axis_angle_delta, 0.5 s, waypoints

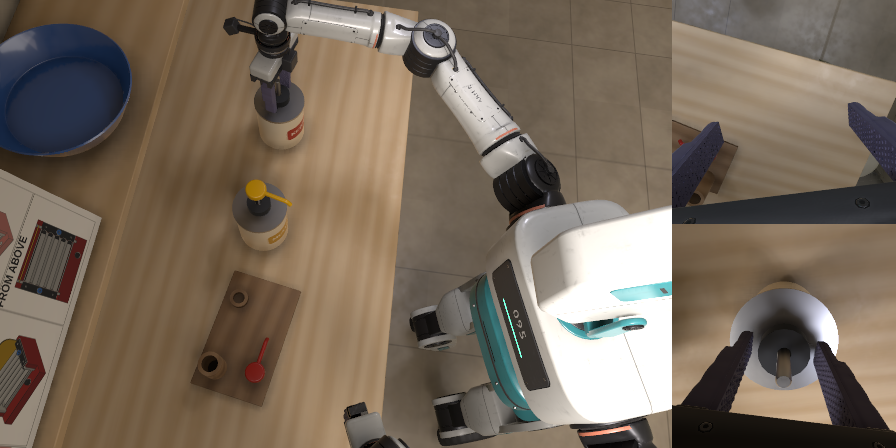R 449 -622 163, 0 0 -100, -57 -82 0, 63. L 431 152 287, 0 0 -100, -8 100 0, 128. Base. Camera 510 95 1217, -11 -34 -93, -98 20 5

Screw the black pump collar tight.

right position: 0.0 0.0 0.0; rotation: 0.19 -0.69 -0.70 0.4; gripper: 2.3
left position: 0.0 0.0 0.0
